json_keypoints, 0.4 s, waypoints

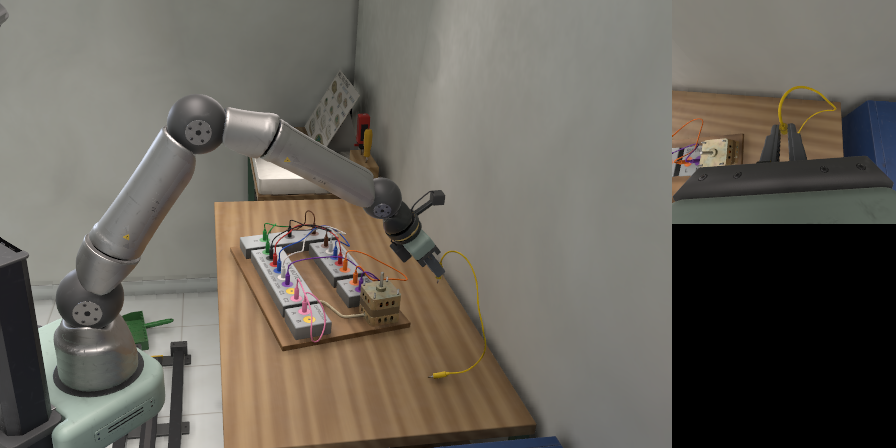R 571 -412 1131, 55 -31 -78, -52 -86 -3, 10. Base. Camera -536 -977 1805, 72 54 -43, 62 -79 5
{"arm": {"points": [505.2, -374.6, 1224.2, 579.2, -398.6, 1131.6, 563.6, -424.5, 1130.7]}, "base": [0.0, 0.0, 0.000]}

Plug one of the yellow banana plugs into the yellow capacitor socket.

{"arm": {"points": [475.8, -248.9, 1147.8, 545.8, -278.3, 1054.4, 535.5, -295.8, 1054.4]}}
